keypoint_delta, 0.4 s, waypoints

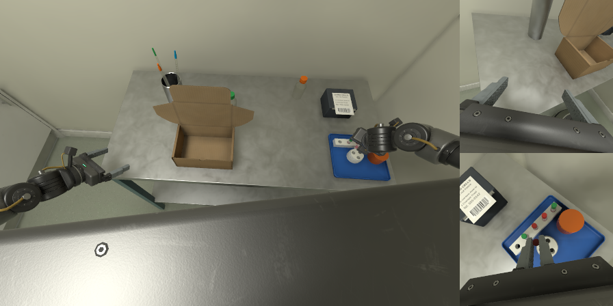R 510 726 382, 32 86 40, 78 0 -62, 12. L -422 718 310, 50 58 65, 81 -5 -58, 110. Base. Camera 818, 0 91 42, 100 0 0

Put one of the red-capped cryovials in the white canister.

R520506483498499500493499508 L500500500 B500500500
